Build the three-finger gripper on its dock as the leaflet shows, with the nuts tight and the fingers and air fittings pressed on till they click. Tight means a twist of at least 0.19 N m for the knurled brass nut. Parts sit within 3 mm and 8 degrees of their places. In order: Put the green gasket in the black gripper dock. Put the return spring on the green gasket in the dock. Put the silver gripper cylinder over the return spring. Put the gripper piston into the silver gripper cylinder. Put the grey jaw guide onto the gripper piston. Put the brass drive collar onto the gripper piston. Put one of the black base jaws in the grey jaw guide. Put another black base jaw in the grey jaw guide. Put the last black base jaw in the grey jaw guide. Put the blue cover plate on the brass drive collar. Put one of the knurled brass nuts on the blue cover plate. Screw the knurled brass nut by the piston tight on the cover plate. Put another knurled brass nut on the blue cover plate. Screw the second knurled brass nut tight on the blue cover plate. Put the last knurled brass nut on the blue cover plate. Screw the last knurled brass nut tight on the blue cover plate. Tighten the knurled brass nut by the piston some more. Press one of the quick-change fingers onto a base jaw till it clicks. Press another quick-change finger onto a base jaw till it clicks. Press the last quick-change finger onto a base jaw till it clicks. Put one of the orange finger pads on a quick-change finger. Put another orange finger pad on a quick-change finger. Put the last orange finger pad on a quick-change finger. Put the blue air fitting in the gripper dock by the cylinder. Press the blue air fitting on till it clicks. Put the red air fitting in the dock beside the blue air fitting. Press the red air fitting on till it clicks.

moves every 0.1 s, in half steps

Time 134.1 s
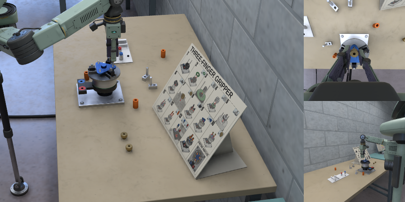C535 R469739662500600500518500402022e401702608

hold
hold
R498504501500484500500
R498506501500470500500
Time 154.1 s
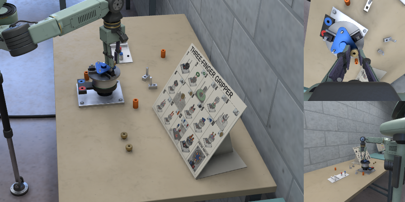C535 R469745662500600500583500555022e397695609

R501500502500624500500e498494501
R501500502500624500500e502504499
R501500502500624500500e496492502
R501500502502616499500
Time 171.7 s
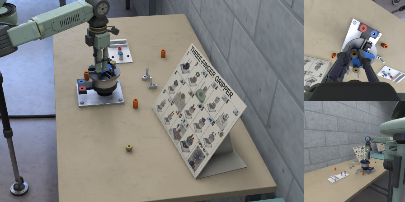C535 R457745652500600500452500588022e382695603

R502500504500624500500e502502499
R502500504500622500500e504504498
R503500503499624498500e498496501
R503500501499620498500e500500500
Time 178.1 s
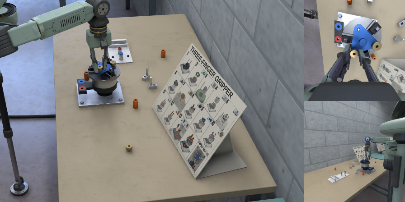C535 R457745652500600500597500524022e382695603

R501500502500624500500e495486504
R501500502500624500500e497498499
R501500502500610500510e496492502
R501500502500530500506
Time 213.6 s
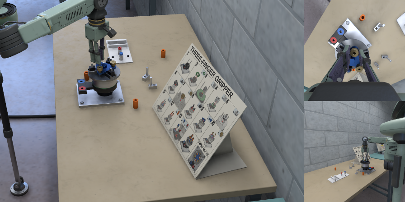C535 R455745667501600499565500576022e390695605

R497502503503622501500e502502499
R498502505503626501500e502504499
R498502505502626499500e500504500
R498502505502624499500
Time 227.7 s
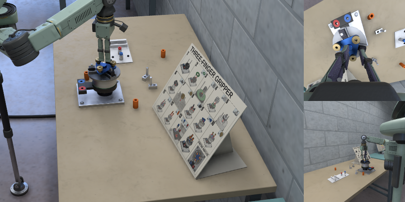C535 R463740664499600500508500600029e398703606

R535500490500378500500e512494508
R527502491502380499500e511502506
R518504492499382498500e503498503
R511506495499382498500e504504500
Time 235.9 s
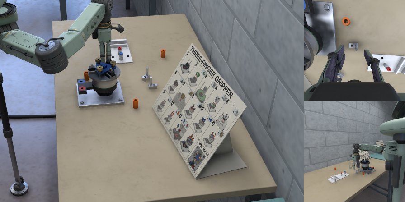C535 R457764699500600500475500597055e420717617

hold
hold
R499520498
R497542497500498500500
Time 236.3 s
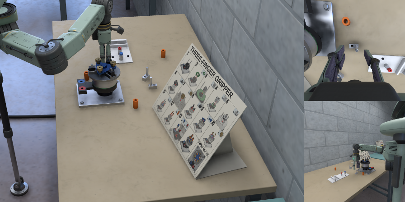C535 R457766698500600500475500597055e420717617

R497558497
R497556497500498500500
R498544496500498500500
R499530498
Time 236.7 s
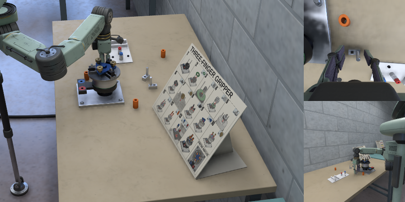C535 R456777698500600500473500596055e419723616

R500516500
R500508500
hold
R500502500
R500500500500500500471
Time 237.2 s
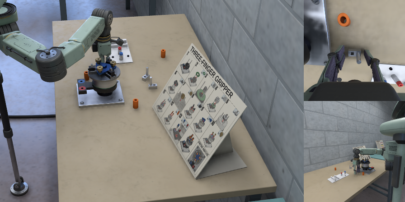C535 R456778698500600500473500596055e419724616

hold
hold
hold
hold
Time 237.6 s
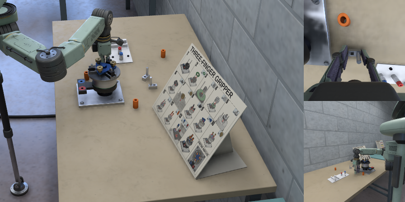C535 R456778698500600500473500596034e419724616

hold
hold
hold
hold
hold
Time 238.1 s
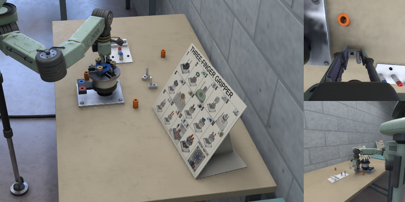C535 R456778698500600500473500596034e419724616

R500480500e499498498
R500456500500498500500
R500426500500492500500
R500410500500488500500e494434507
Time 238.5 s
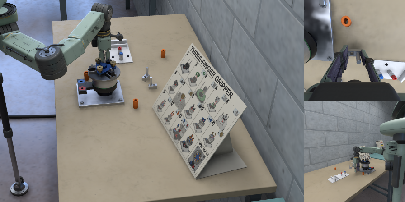C535 R456770698500600500471500596034e419721616

R500394500500484500500e489416509
R501384497500484500500e488420512
R503384492500482500500e491444510
R505390481501482502500e488454507
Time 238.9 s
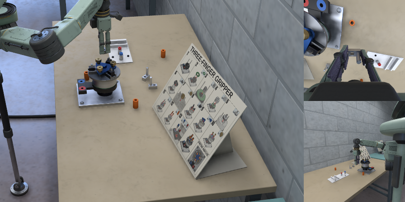C535 R457747697501600500460500592034e417706618

R511408454501482502500e465446493
R516432426498484501500e452460479
R524464403500484500500e448492466
R527490391500484500500e442498462
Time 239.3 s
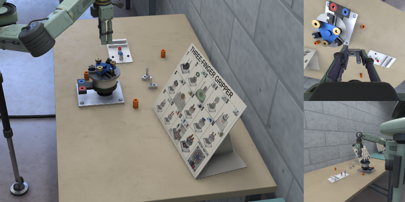C535 R460732683500600500449500586034e409699614

R527504386500482500500e442504462
R524506388497482499500e445498469
R524510398497484499500e451494477
R520512415498488501500e464498483
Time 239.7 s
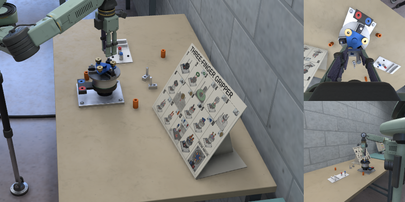C535 R465734661500600500439500579034e397699607

R514518446500492500500
R508526468499494498500
R503522488497496499500
R501514497
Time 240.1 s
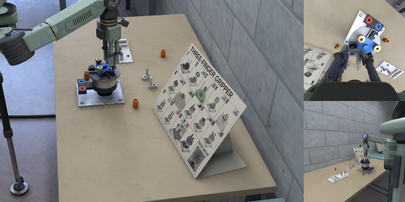C535 R467738653500600500435500576034e394701605

R499506503500498500500
hold
hold
R497506499
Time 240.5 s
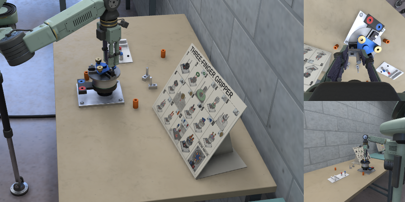C535 R467739653500600500435500576034e395702605

R497512497
R498514496
R499510498
R500510500
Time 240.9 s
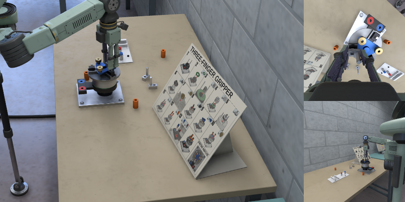C535 R467741653500600500435500576034e394703604

R500510500
R500510500
R500510500
R500510500
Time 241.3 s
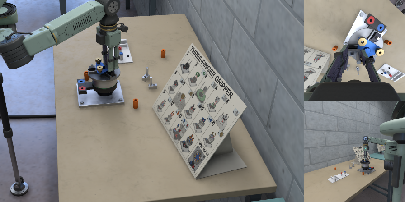C535 R467743653500600500435500576034e394704604

R500510500
R500508500
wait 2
R500508500
R500510500
R500512500
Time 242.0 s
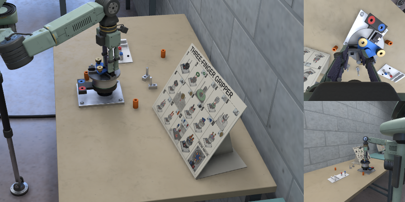C535 R467744653501600500435501576034e394705603

R500516500
R500518500
hold
hold
R500510500
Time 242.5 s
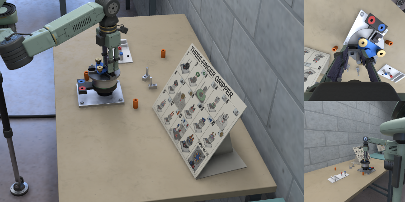C535 R467744653501600500435501576034e394705603

R500502500
R500498500
R500494500
R500492500
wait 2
R500496500
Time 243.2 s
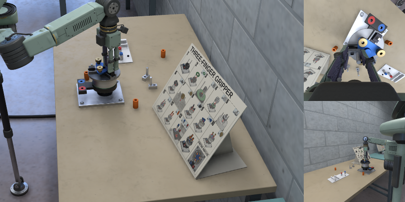C535 R467744653500600500435500576034e394704604

R500498500500500500510
R500498500500500500507
hold
hold
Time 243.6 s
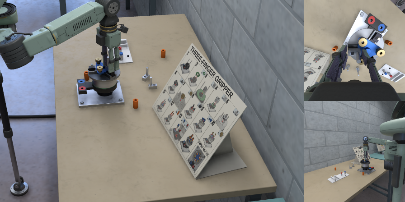C535 R467744653500600500435500576041e394704604

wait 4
R500502500
hold
hold
hold
R500488500
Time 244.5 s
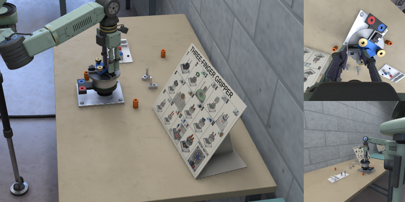C535 R467744653500600500435500576041e394704604

R500476500
R500462500
R500452500
R501448502
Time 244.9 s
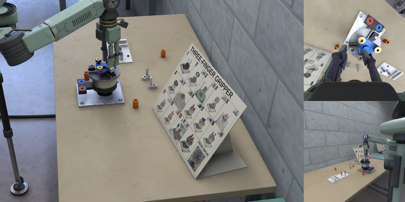C535 R467737653500600500435500576041e394701605

R502450504
R511460511500512500500
R520472522501526502514
R539500540500540500500
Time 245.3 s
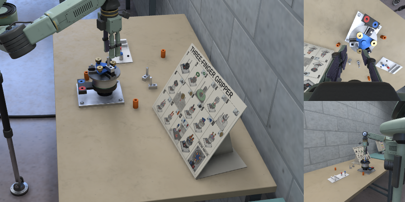C535 R468729655500600500441500581042e396696608

R551524554500548500500
R560542564500554500500
R561546565500556500500
R562548569499556498500
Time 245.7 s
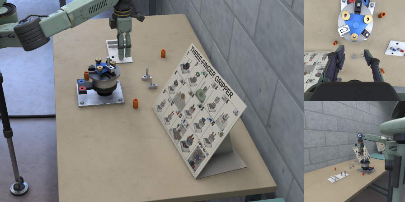C535 R480735667499600500474500596055e408693616

R562548569499556498500
R564548568501556497500
R562548565501556497500
R561552565499558498500
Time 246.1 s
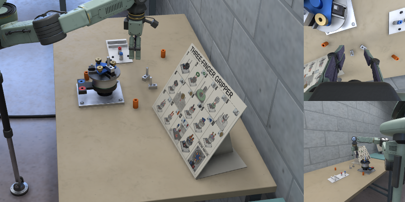C535 R492745680499600500513500599055e421694627

R556558561499556498500
R541562545501550497500
R526562526501542497500
R512554512501532497500
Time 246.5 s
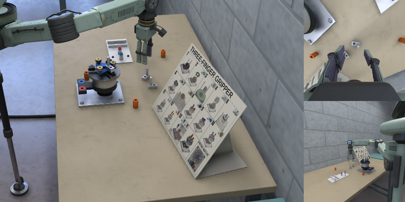C535 R501757690499600500547500588055e429698636

R504540505499522498500
R500524500500514500500
R500512500
hold
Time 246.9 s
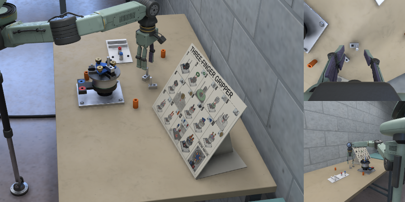C535 R502763691499600500557500582055e430700636

hold
hold
R499524498
R497548499
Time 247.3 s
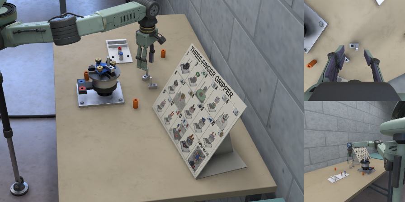C535 R502764691500600500557500582055e430701636

R497564499
R496558502
R498546501499498498500
R500528500
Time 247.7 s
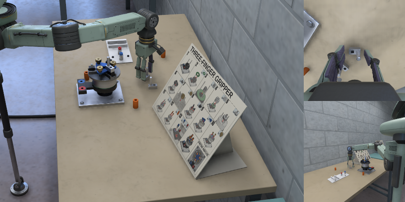C535 R501776691500600500556500583055e431706634

R500514500
R500508500
hold
R500502500
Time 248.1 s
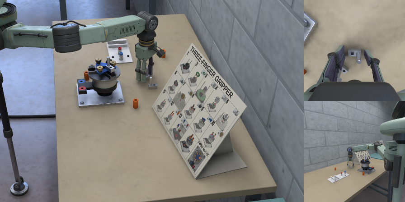C535 R501778691500600500556500583055e432707634

R498500501500500500471
hold
R500500500
hold
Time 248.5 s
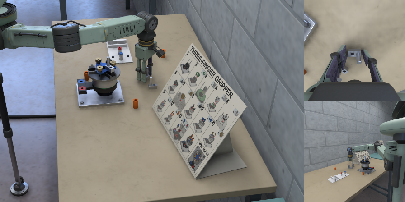C535 R501779691500600500556500583042e431707634

hold
hold
hold
hold
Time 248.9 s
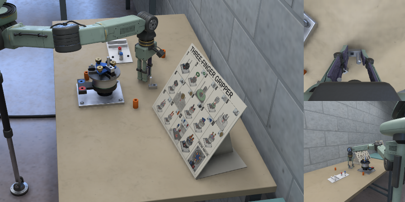C535 R501779691500600500556500583034e432707634

hold
hold
R500480500500502500500
R500456500500504500490
R500428500500512500500
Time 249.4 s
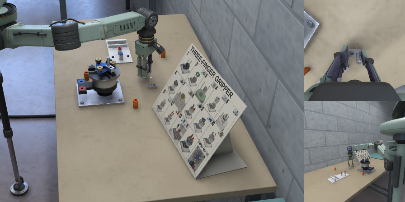C535 R501773691500600500558500582034e431705634

R500410500501518502500e492468508
R495396498501524502500e490474502
R488390492500526500500e486472497
R467398479500528500500e471464482
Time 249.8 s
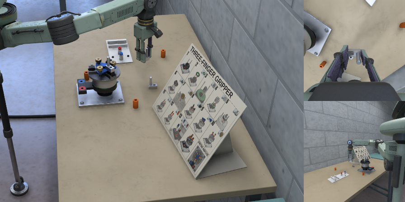C535 R499752690501600500571500571034e429699635

R448410466500528500500e461476464
R428434453501528502500e446484445
R416452445499526503500e430480438
R408464442499526503500e417474438
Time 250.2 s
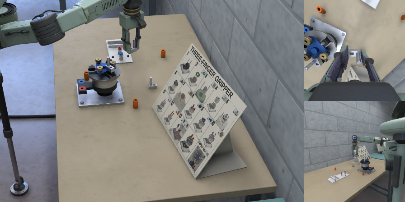C535 R484739680501600500583499556034e418693625

R403470441499528503500e413480439
R405472440501528502500e421506438
R407472440501526502500e420512441
R406474438501526502500e411504449
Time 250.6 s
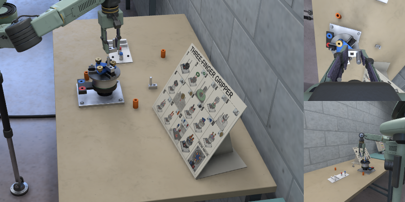C535 R465733668501600500592499539034e400692612

R407480440500528504500e406496458
R422502451500524504500
R444526465501520502500
R471538482501514502500
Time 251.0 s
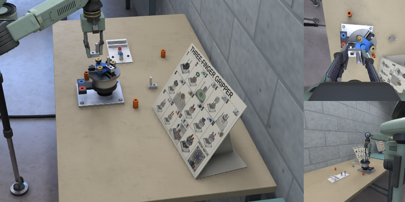C535 R451734659501600500597499523034e383693604

R488538492501510502500
R497528499501506502500
R500516500500504500500
hold
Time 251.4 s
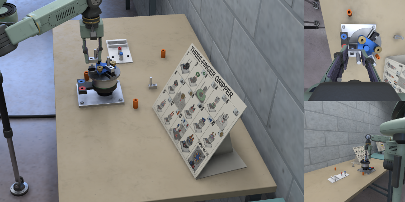C535 R450739658500600500598500519034e381695603

hold
hold
R500506500
R501510502
R501512502499498498500
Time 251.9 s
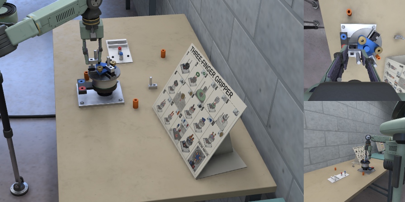C535 R450740658500600500598500519034e381695603

R501510502
R500510500
R499510498
R499510498
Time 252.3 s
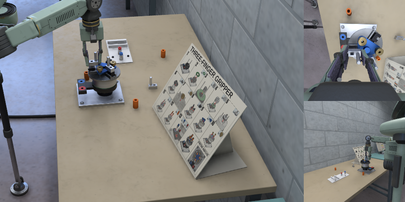C535 R450742658501600500598499520034e381696602

R500510500
R500512500
R500512500
hold
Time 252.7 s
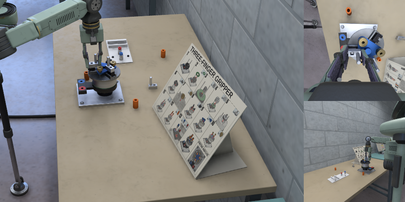C535 R450744658501600500598499520034e381697602

hold
R500508500
R500510500
R500514500
R500516500
R502518499
hold
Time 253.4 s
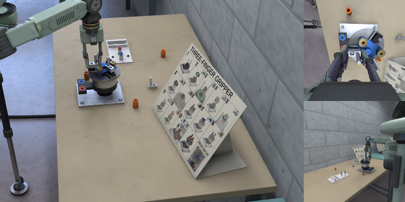C535 R450745659501600500598499520034e381697602

hold
R502510499
R500504500
R500500500
R500496500
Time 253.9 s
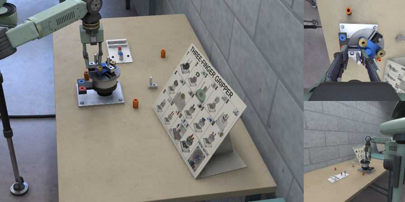C535 R450745659501600500598499520034e381697602

R502494499
hold
R500494500
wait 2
R500496500
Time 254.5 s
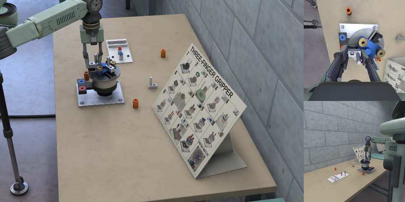C535 R451744659500600500598500520034e381697602

R500498500500500500510
R500500500500500500507
hold
hold
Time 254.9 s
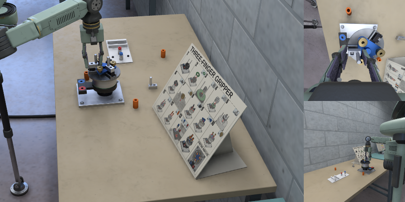C535 R451744659500600500598500520041e381697602

hold
hold
R500488500
R500474500
R500460500
